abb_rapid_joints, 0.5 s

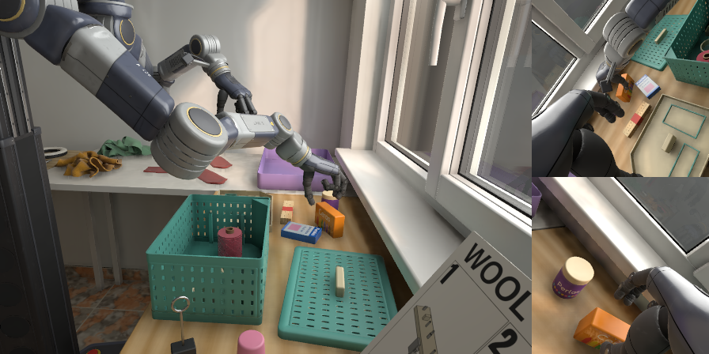R joints 11 51 -77 63 9 -52 60, 629 4 84, 18 2 -98, 97 13 19, 57, tips 15 11 124, 24 82 125, 6 83 125, -10 40 66, -21 39 60. L joints 70 63 -82 124 67 -73 6, 402 159 253, 0 0 -100, -75 67 0, 77, tips 15 0 124, 24 -92 125, 7 -93 125, -10 -40 66, -21 -39 59. Torso joints 647. Base. Camera 339 -794 403, 16 94 -30, 99 -16 2
T_ROB_R: MoveAbsJ [10.6,50.9,-77.2,63.1,9.2,-51.6,60.3], vmax, fine, tool0;
T_ROB_R: g_MoveTo 56.7;
T_ROB_R: Set_thumb [14.6,10.8,124.2];
T_ROB_R: Set_index [24.3,82.2,125.3];
T_ROB_R: Set_middle [6.3,82.7,124.8];
T_ROB_R: Set_ring [-9.6,40.2,65.7];
T_ROB_R: Set_little [-21.0,39.0,59.8];
T_ROB_L: MoveAbsJ [69.9,63.1,-82.3,123.6,66.5,-73.4,6.5], vmax, fine, tool0;
T_ROB_L: g_MoveTo 77.1;
T_ROB_L: Set_thumb [15.1,-0.5,124.2];
T_ROB_L: Set_index [24.2,-92.2,125.1];
T_ROB_L: Set_middle [6.7,-93.0,125.2];
T_ROB_L: Set_ring [-10.1,-39.8,66.2];
T_ROB_L: Set_little [-21.1,-38.7,59.3];
Set_torso [646.9];
Set_base [0.0,0.0,0.0];

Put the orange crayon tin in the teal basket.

T_ROB_R: MoveAbsJ [7.8,59.6,-73.2,55.6,32.5,-59.2,44.6], vmax, fine, tool0;
T_ROB_R: g_MoveTo 56.2;
T_ROB_R: Set_thumb [14.7,11.0,124.3];
T_ROB_R: Set_index [24.2,81.7,125.3];
T_ROB_R: Set_middle [6.2,82.9,124.8];
T_ROB_R: Set_ring [-9.5,40.2,65.9];
T_ROB_R: Set_little [-20.7,39.0,59.8];
T_ROB_L: MoveAbsJ [69.9,63.0,-82.4,123.7,66.4,-73.4,6.5], vmax, fine, tool0;
T_ROB_L: g_MoveTo 76.7;
T_ROB_L: Set_thumb [15.2,-1.2,124.2];
T_ROB_L: Set_index [24.2,-92.3,125.1];
T_ROB_L: Set_middle [6.6,-93.2,125.2];
T_ROB_L: Set_ring [-10.3,-40.6,65.4];
T_ROB_L: Set_little [-20.7,-38.6,59.3];
Set_base [-0.2,0.0,0.0];
